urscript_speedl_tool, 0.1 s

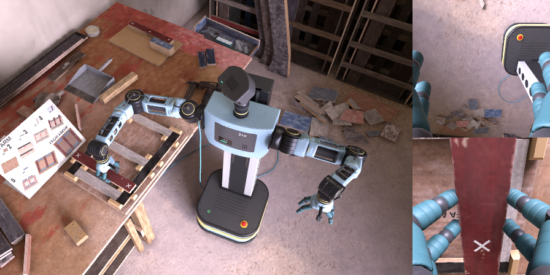R -483 1457 842, 0 100 0, -52 0 -85, 43, tips 19 -28 130, 19 31 131, -19 30 131, -19 -29 131. L 437 1339 587, 0 100 0, -93 0 37, 112, tips 19 66 131, 19 -66 131, -19 -66 131, -19 66 131. Base. Camera 2382, -1 81 59, 100 1 0

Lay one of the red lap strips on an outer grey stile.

speedl(in_tool([-0.008, 0.020, 0.022, 0.00, 0.00, 0.00]), a=5) # right
rq_move(191) # right
set_thumb([0.000, 0.000, 0.000]) # right
set_index([0.000, 0.000, 0.000]) # right
set_middle([0.000, 0.000, 0.000]) # right
set_ring([0.000, 0.000, 0.000]) # right
speedl(in_tool([0.004, 0.000, 0.001, 0.00, 0.00, 0.00]), a=5) # left
rq_move(0) # left
set_thumb([0.000, 0.000, 0.000]) # left
set_index([0.000, 0.000, 0.000]) # left
set_middle([0.000, 0.000, 0.000]) # left
set_ring([0.000, 0.000, 0.000]) # left
set_base([0.000, 0.000, 0.00])
